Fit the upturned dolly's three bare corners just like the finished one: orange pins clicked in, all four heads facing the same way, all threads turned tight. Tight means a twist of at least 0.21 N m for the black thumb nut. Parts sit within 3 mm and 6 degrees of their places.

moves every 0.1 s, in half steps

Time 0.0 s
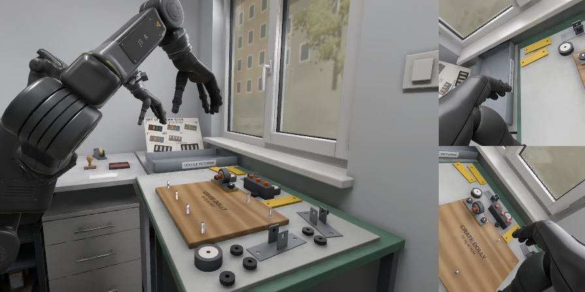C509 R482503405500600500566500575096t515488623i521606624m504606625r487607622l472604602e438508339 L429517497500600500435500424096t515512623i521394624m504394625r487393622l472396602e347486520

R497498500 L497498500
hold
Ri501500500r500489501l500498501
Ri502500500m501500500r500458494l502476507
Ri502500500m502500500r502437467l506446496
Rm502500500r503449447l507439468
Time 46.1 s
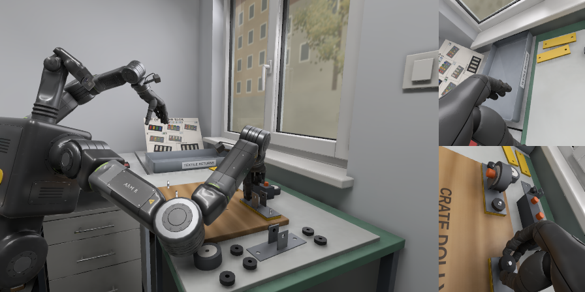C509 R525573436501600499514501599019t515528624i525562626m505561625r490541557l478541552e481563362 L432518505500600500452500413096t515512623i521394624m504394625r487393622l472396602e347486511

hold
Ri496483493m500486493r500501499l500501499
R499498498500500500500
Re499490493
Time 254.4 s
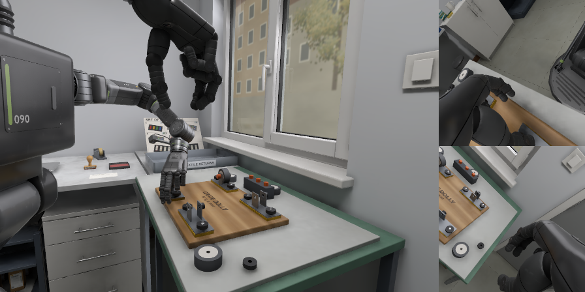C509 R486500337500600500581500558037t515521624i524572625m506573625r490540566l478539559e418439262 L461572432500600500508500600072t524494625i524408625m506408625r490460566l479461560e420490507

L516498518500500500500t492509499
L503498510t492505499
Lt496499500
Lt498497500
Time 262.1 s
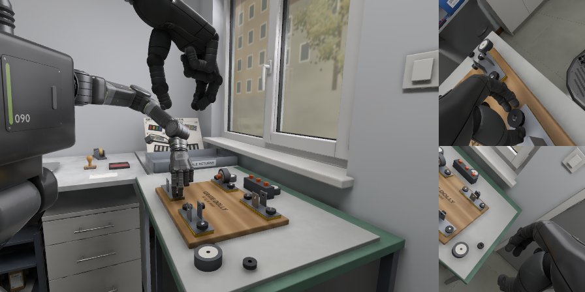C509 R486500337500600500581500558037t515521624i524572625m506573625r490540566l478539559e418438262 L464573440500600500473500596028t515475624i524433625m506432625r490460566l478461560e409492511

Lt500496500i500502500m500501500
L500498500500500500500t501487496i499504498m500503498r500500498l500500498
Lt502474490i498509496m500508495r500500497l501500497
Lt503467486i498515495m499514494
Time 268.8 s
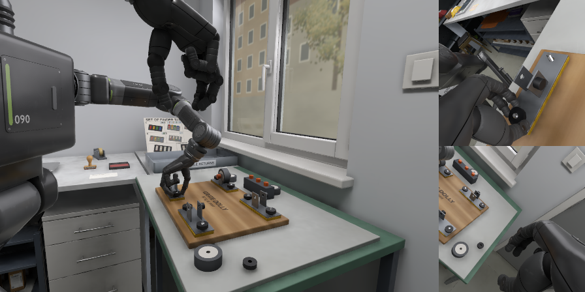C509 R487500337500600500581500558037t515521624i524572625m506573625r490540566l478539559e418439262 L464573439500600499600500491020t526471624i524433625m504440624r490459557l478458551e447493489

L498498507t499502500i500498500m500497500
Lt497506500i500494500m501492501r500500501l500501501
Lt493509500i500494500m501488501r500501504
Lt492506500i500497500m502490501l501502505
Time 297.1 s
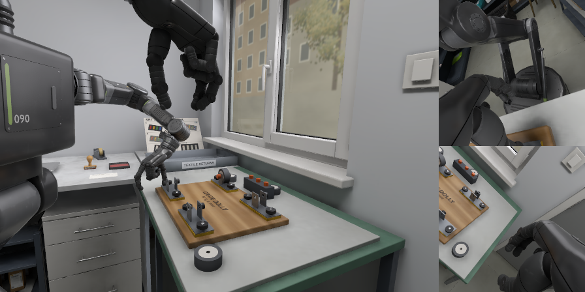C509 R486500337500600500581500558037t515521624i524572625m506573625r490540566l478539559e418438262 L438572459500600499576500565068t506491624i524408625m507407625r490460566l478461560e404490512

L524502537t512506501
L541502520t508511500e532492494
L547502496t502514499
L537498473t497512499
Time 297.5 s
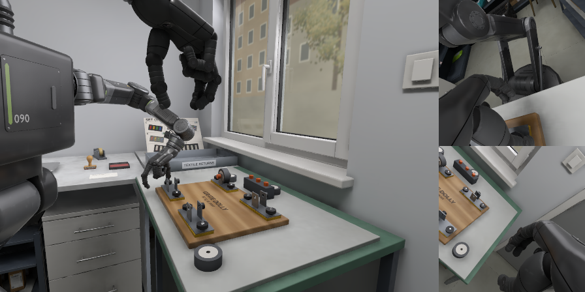C509 R486500338501600500581500558037t515521624i524572625m506573625r490540566l478539559e418438262 L444572463500600500575500566073t524496625i524408625m507407625r490460566l478461560e408489511

L520498459t493509499
L495496457t491503499
L474498464t491497500
L459498483t494494500
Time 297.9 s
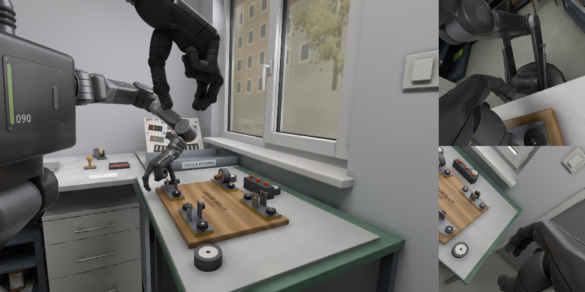C509 R487500337500600500581500558037t515521624i524572625m506573625r490540566l478539559e418438262 L445572456500600500575500566084t514507623i524408625m507407625r490460566l478461560e412489510

L454498502t499493501
L463498524t503493501
L479500540t509495502
L501500544t515499502
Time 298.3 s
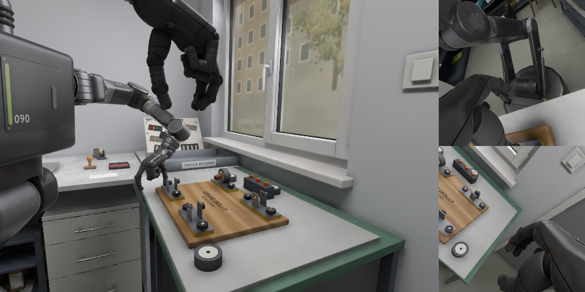C509 R486500337500600500581500558037t515521624i524572625m506573625r490540566l478539559e418438262 L438572458500600499576500565068t502491623i524408625m507407625r490460566l478461560e405490512

L523502539t518507501
L541504520t513513500
L547502502t505516499
L536502496t499513499
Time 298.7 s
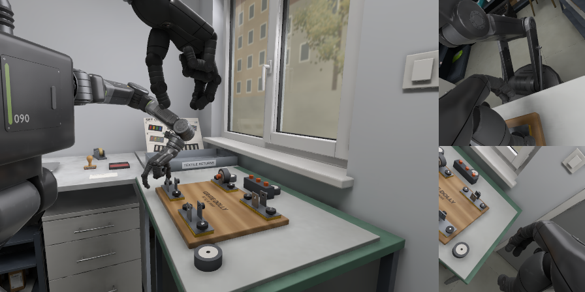C509 R486500338501600500581500558037t515521624i524572625m506573625r490540566l478539559e418438262 L444572463500600500575500566074t525496625i524408625m507407625r490460566l478461560e408490511

L523502499t495509499
Lt494501500
Lt494496500
hold
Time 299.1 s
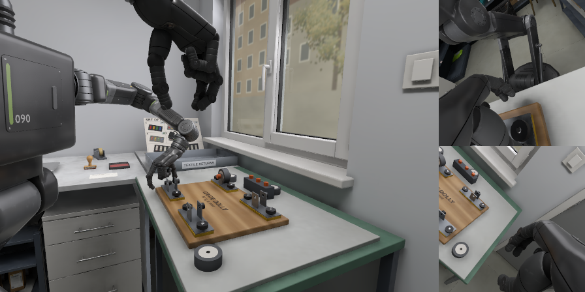C509 R486500337500600500581500558037t515521624i524572625m506573625r490540566l478539559e418438262 L447573463500600500575500566080t518502624i524408625m507407625r490460566l478461560e410490511

hold
L496496498t499499500
L493494492
L496494477
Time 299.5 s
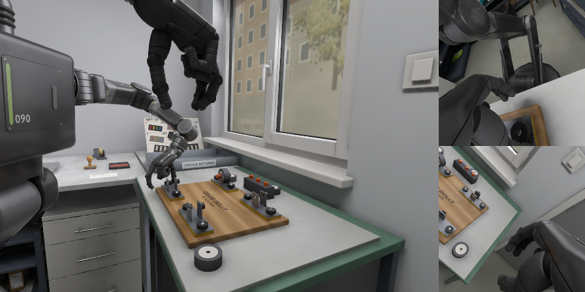C509 R486500337500600500581500558037t515521624i524572625m506573625r490540566l478539559e418438262 L446572463500600500575500566077t516500624i524408625m507407625r490460566l478461560e409490511

L500496463
L490498458499502498500t498496501
L473498465
L459498483500500500500t500493501
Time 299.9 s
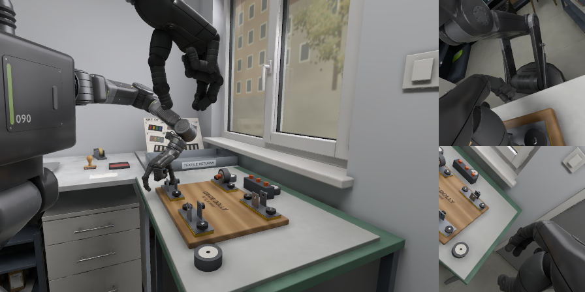C509 R487500337500600500581500558037t515521624i524572625m506573625r490540566l478539559e418438262 L445572456501600500576500565081t512504624i524408625m507407625r490460566l478461560e411490510

L456498504t502491501
L466498524t506492501
L479500540t510495501
L503502543t513501501
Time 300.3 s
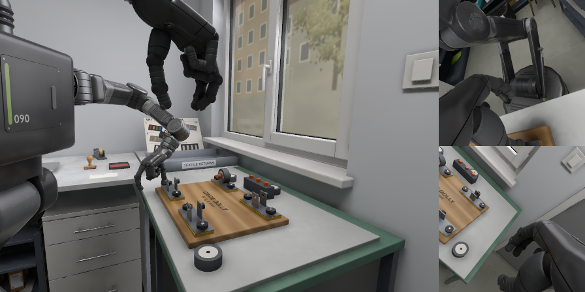C509 R486500337500600500581500558037t515521624i524572625m506573625r490540566l478539559e418438262 L438572459501600500576500565068t510490624i524408625m507407625r490460566l478461560e404490512

L526502536t510506500
L541500517t505509500
L544500496t501511500
L532498473t497508500
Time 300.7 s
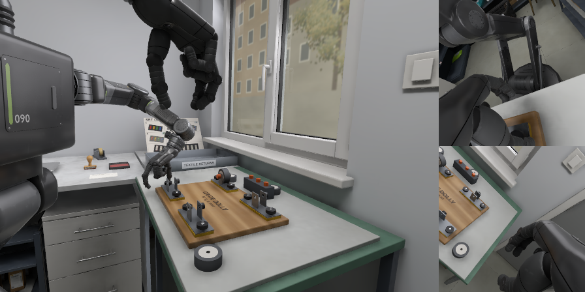C509 R486500338500600500581500558037t515521624i524572625m506573625r490540566l478539559e418438262 L444572463500600500575500566074t524496625i524408625m507407625r490460566l478461560e407490511

L516498460t494506499
L493498458t492501499
L474496464t491496500
L457496481t493493501
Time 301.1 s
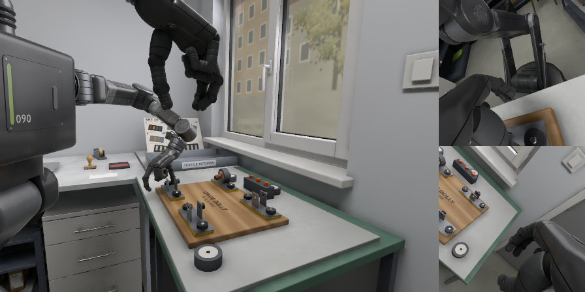C509 R487500337500600500581500558037t515521624i524572625m506573625r490540566l478539559e418438262 L445572456501600500576500565083t513506623i524408625m507407625r490460566l478461560e411491511

L454498502t499492501
L463498524t503492501
L476500537t509493501
L482500534t515498502
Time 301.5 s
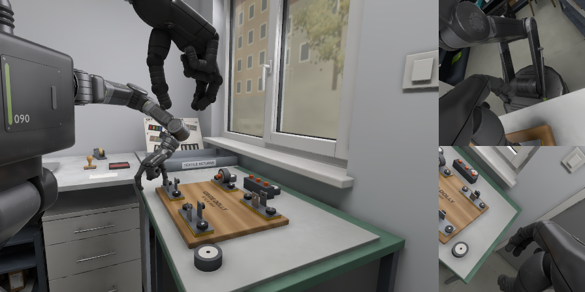C509 R486500337500600500581500558037t515521624i524572625m506573625r490540566l478539559e418438262 L438572458501600499577500564068t502491623i524408625m507407625r490460566l478461560e404491512

L488502526t518505502
L509500526t512507500
L533500529t503505500
L549500514t497503500
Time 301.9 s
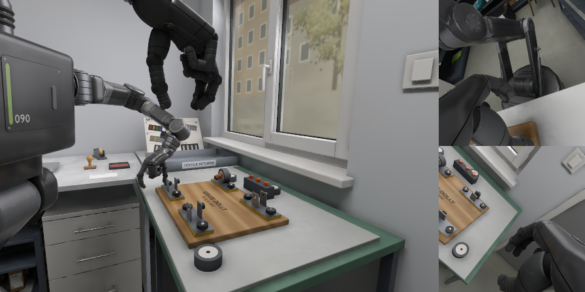C509 R486500338500600500581500558037t515521624i524572625m506573625r490540566l478539559e418438262 L440572465501600499576500565075t520497625i524408625m507407625r490460566l478461560e402491513

L550502491t495501500e556494489
L535500486
hold
hold
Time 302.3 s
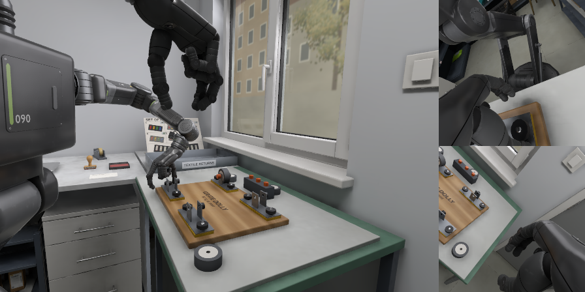C509 R487500337500600500581500558037t515521624i524572625m506573625r490540566l478539559e418438262 L447573464500600500576500565076t516498625i524408625m507407625r490460566l478461560e410490511

hold
hold
L504500502t500498500i500503500m500503500
L508500506t500492500i500508500m500509500
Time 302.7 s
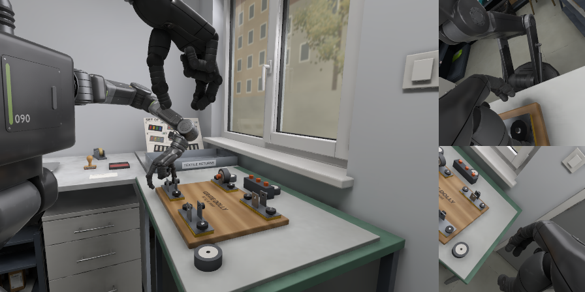C509 R486500337500600500581500558037t515521624i524572625m506573625r490540566l478539559e418438262 L447573464501600500576500566075t516498625i524409625m507408625r490460566l478461560e410490511

L513498510t499489500i500512500m500512500
L515498511t499489500i500512500m500512500
L512498511t500490500i500512500m500512500
L509500508500496500500t500490500i500505500m500505500
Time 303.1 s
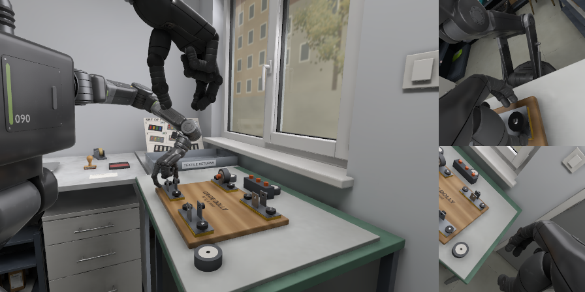C509 R486500337500600500581500558037t515521624i524572625m506573625r490540566l478539559e418438262 L450573466500600500576500565048t515486625i524423626m507423625r490460566l478461560e411490510

L507500505500472500500t500498500i500504500m500505500
L504498502500444500500t500497500i500502500
L502498499500428500500m500502500
L502498496501430502500t501492498i499505499m500503499r500500498l501500499
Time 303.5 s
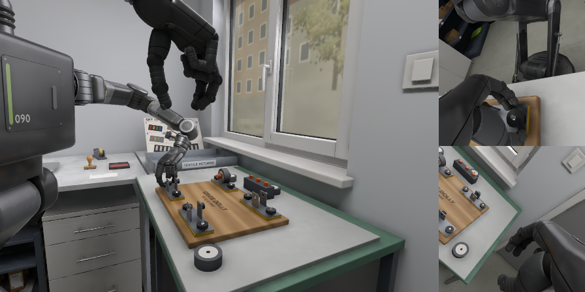C509 R486500337500600500581500558037t515521624i524572625m506573625r490540566l478539559e418438262 L451573467500600499551500586039t515481625i524427625m507427625r490460566l478461560e404491512

L500498497501456502500t501486497i499507498m500507498r500500497l501500497
L500498497500484500500t500499500i500499500m500500501r499500500l501500500
Lt499504501m500498501r500500501l500500501
Lt499506501m500496501r500500502
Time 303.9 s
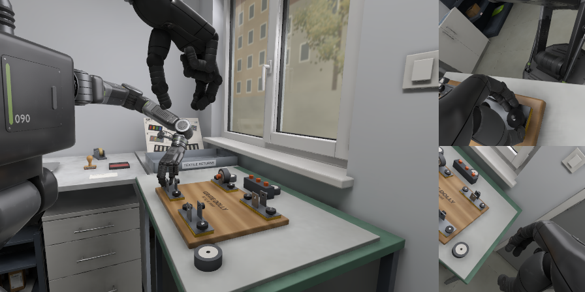C509 R486500337500600500581500558037t515521624i524572625m506573625r490540566l478539559e418438262 L451573467500600500533500594033t515476624i524429625m507429625r490460565l479461559e399491513

Lt500503500
Lt500501500
L500498500t500493500i500505500m500506500
Lt500488500i500511500m500512500
L500498500t500496500i500504500m500503500
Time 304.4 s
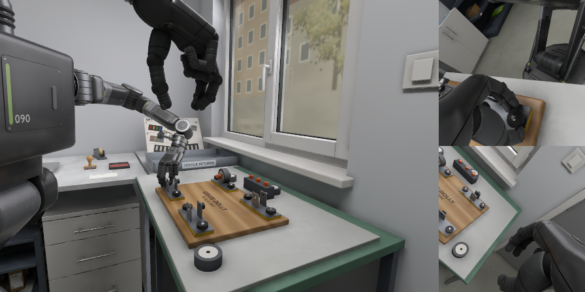C509 R486500337500600500581500558037t515521624i524572625m506573625r490540566l478539559e418438262 L451573467500600500533500594027t515474624i524432625m507433625r490460566l479461559e399491513

Lt501492498i499503499m500502499r500500499l500500499
Lt502479493i499507497m499507496r500500497l500500497
Lt504467487i498514495m499514494
Lt504468487i498514495m499514494r500500497l501499497
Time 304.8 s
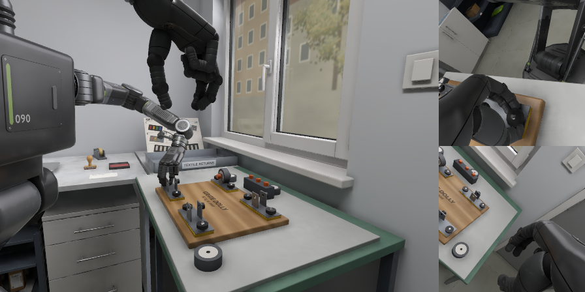C509 R486500337500600500581500558037t515521624i524572625m506573625r490540566l478539559e418438262 L451573467500600500533500594021t515471624i524435625m506435624r490460564l478461557e399491513

Lt504467486i498517494m500516493r500500497l501499498
L499496496502512499500l501499498
L499496496502534499500r500500497l500500498
L497496497500554500500i497516495l500500498
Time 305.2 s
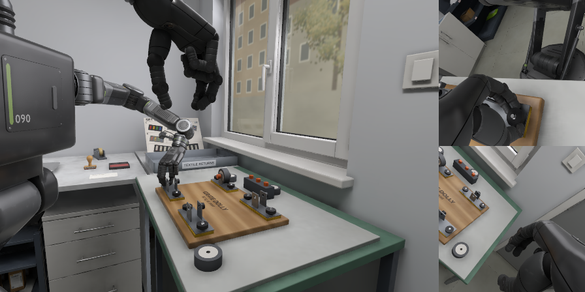C509 R486500337500600500581500558037t515521624i524572625m506573625r490540566l478539559e418438262 L451573467501600500542499591020t517471624i525436624m507436624r490460561l479460554e401491513

L497496497500560503500t502467486m499515494r500499497l500500498e555496490
L496496498501560502500
L496496498500562500500t499466486m499514494r500499498l500499498
L496496498500562500500
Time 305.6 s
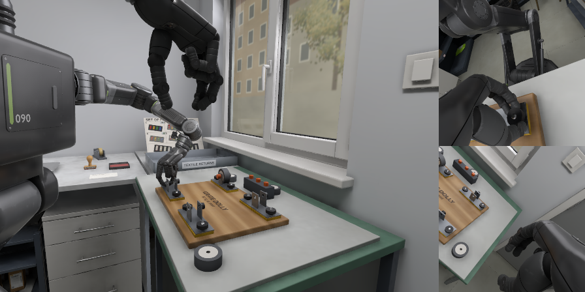C509 R487500337500600500581500558037t515521624i524572625m506573625r490540566l478539559e418438262 L451573467501600500576499565019t520471624i524436625m506437624r490459558l479459552e411490510

L497498500501562502500t496467486r500499499e548494485
L497498500501548502500
L497496500501526502500t494468485r499499499
L496496501500508500500
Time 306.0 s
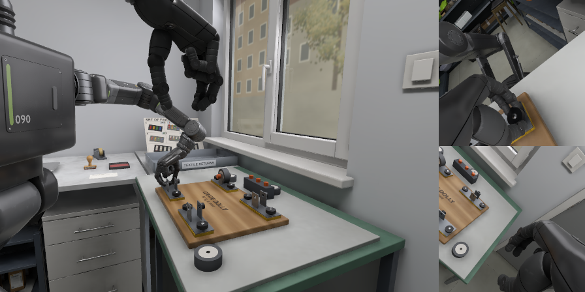C509 R487500337500600500581500558037t515521624i524572625m506573625r490540566l478539559e418439262 L451573467500600500592500539019t522470624i524436625m506437624r490458557l478459551e418490508

Lt492468485r499499499l500499500
hold
L496496498500516500500
L496496498500544500500t491468485
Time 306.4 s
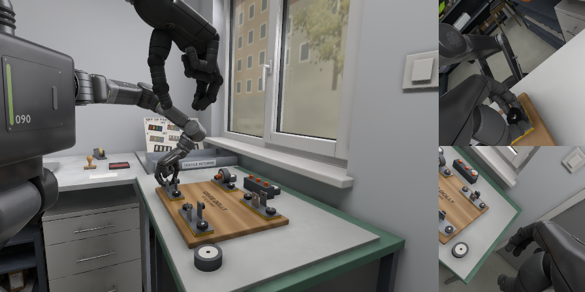C509 R487500337500600500581500558037t515521624i524572625m506573625r490540566l478539559e418439262 L451573467501600500594500535019t521470624i524436625m505437624r489457556l478458551e419490508

L497498500501564502500
L497496500501572502500t490468485
L496496498500558500500e528492486
L496496498500530500500t488468485
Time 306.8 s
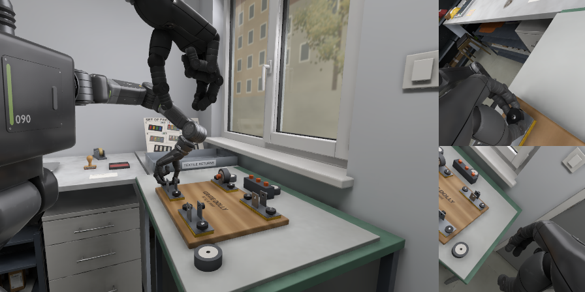C509 R487500337500600500581500558037t515521624i524572625m506573625r490540566l478539559e418438262 L451573467500600500600500493018t522470624i524436625m505437624r489457556l478458551e425489505

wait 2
Lt486468485
Lt494484495i499508498m501506498
Lt501500500i500500501m500501500
Lt500501500i500499500m500499500
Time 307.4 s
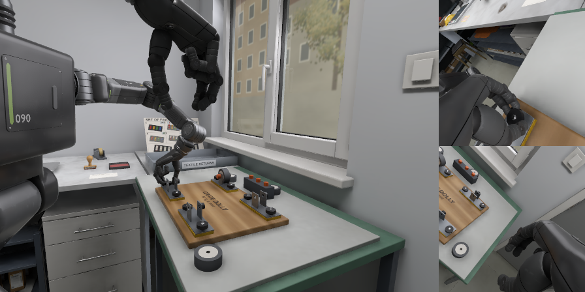C509 R487500337500600500581500558037t515521624i524572625m506573625r490540566l478539559e418438262 L451573467500600500599500489020t523471624i524436625m505437624r489457556l478458551e426489505

L499498498t499501500i500498500m500498500
Lt498501500i500498500m500497500
Lt498501500i500497500m500497500
Lt495507500i500493500m500493500r500500503l501502502
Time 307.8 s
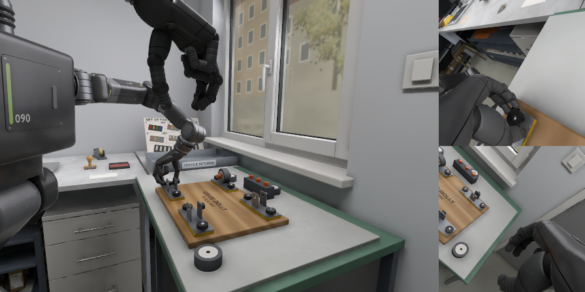C509 R486500337500600500581500558037t515521624i524572625m506573625r490540566l478539559e418438262 L451573467500600500599500489026t523474624i524433625m505434624r489457556l478458551e426489505

Lt492508500i500494500m501493501r500501504l500501503
Lt490508500r501503505l501502505
Lt495502500r500502505l500501503
L500498500t499499500r500500504
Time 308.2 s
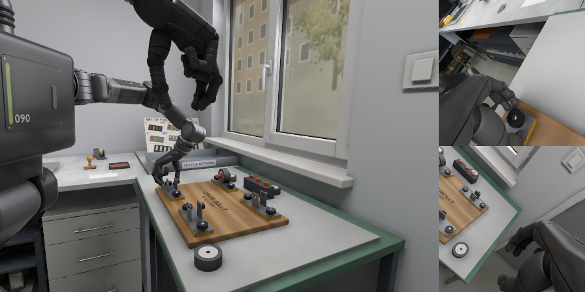C509 R486500337500600500581500558037t515521624i524572625m506573625r490540566l478539559e418438262 L451573467500600500599500488039t514481624i524428625m506428625r490460562l478460556e426489505

Lr500499503l500500502
Lr500500502
Lr500500502
Ll501500502
L500490500t500505500i500494500m500494500r500500501
L500474500500498500500t500511500i500488500m500488500
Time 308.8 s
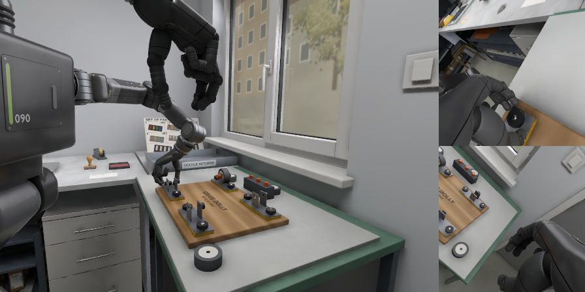C509 R486500337500600500581500558037t515521624i524572625m506573625r490540566l478539559e418438262 L451572467500600500599500488039t515480624i524426625m506426625r490459566l479460559e425489505

L505464503503486500500t500516500i500484500m500484500l500501501
L516466510507464499500t500513500i500488500m500488500
L526472518511446501500m500493500
L534474521513434502500
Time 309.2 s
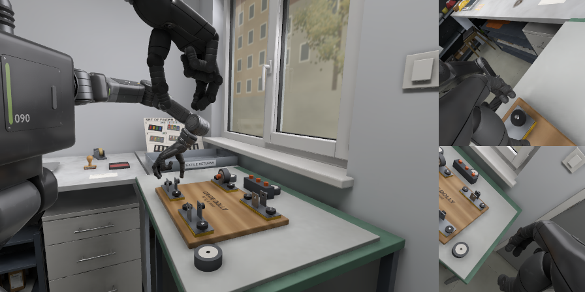C509 R486500337500600500581500558037t515521624i524572625m506573625r490540566l478539559e418438262 L454566469500600504599500511071t515496624i524411626m506411625r490459566l478461560e423487506

L538474525513428502500
L541474526512428505500e500492500
L542476527511428506500e502488499
L543480526511428506500
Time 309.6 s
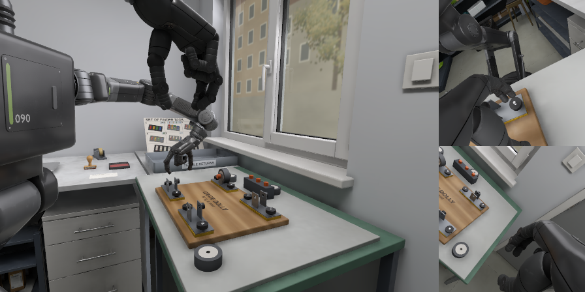C509 R486500337500600500581500558037t515521624i524572625m506573625r490540566l478539559e418438262 L462561475492599511581500558072t515497624i524410626m506410625r490459566l478461560e423486506

L543482529511428509500
L542488530509430511500
L545490530506428510500
L545494530505428512500
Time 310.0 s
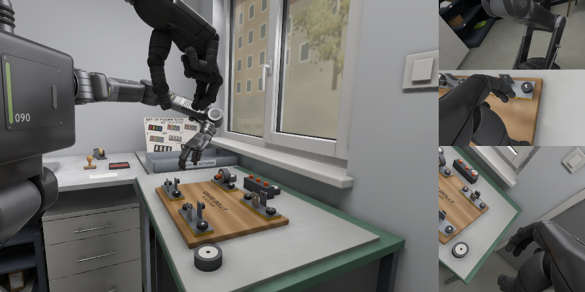C509 R486500337500600500581500558037t515521624i524572625m506573625r490540566l478539559e418438262 L471558481478597509541500591072t515497624i524410626m506410625r490459566l478461560e424487506

L544496533503428513500e512502495
L544498533503430513500
L544496533502430511500
L543496534499428511500
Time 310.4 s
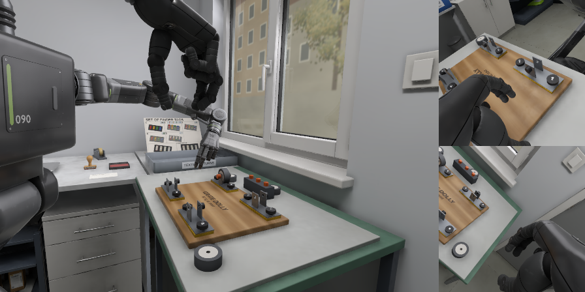C509 R487500337500600500581500558037t515521624i524572625m506573625r490540566l478539559e418439262 L480558488467594497490500600072t515497624i524410626m506410625r490459566l478461560e426488505

L541498536496428511500
L541500536495430512500
L542500533494428511500e488522505
L540500534492428509500e479530510
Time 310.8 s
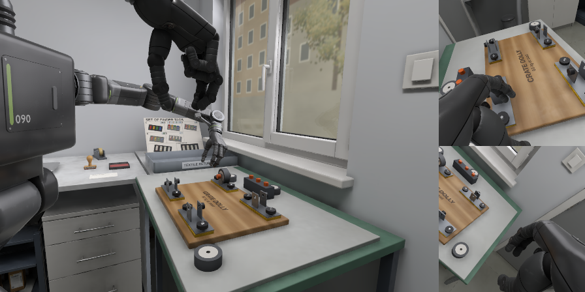C509 R487500337500600500581500558037t515521624i524572625m506573625r490540566l478539559e418438262 L489558494466591475442500581072t515497624i524410626m506410625r490459566l478461560e425492505

L538498535491428508500e471526512
L538500535491428508500e468520512
L536502532490430506500e466514513
L535506531488430505500e461508513
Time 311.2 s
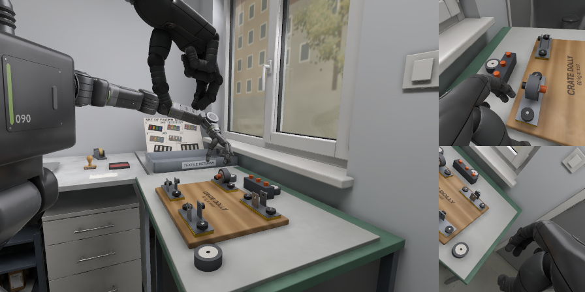C509 R486500337500600500581500558037t515521624i524572625m506573625r490540566l478539559e418438262 L498558501479586454409500541072t515497624i524410626m506410625r490459566l478461560e420496507

L535510531489428502500e455510515
L535512531487428500500
L532516531487428498500
L531518526487430498500
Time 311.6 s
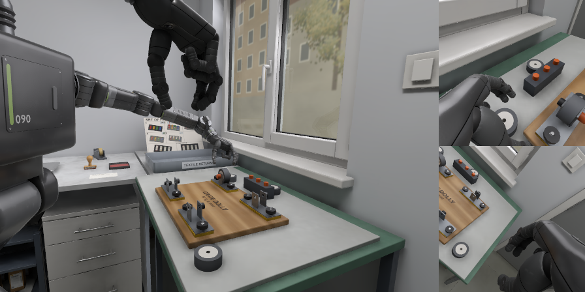C509 R486500337500600500581500558037t515521624i524572625m506573625r490540566l478539559e418439262 L507561507505581441400500491072t515497624i524410626m506410625r490459566l478461560e411498510

L525516520489438496500
L520512514492454497500
L512506508497472497500
L507502502499486498500
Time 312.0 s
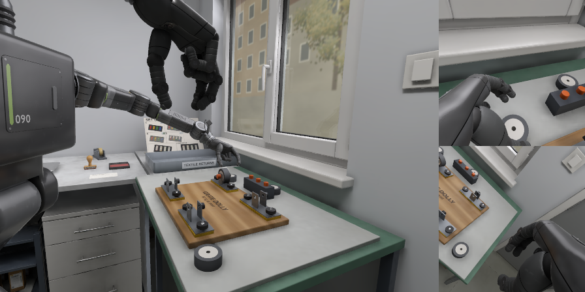C509 R486500337500600500581500558037t515521624i524572625m506573625r490540566l478539559e418439262 L512564511527577442409500458072t515497624i524410626m506410625r490459566l478461560e407497511

L502498499
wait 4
L500496497
hold
hold
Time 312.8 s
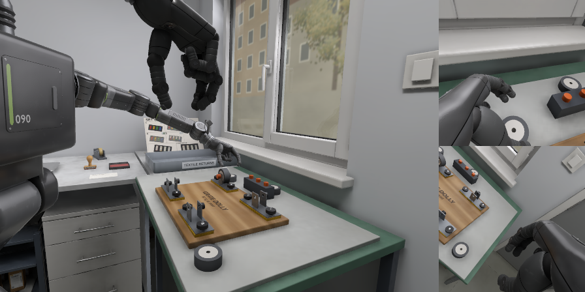C509 R486500337500600500581500558037t515521624i524572625m506573625r490540566l478539559e418439262 L512564511528576442410500456072t515497624i524410626m506410625r490459566l478461560e407497511

hold
L499518496
L499540496501502502500e510530494
L499554496e513540491
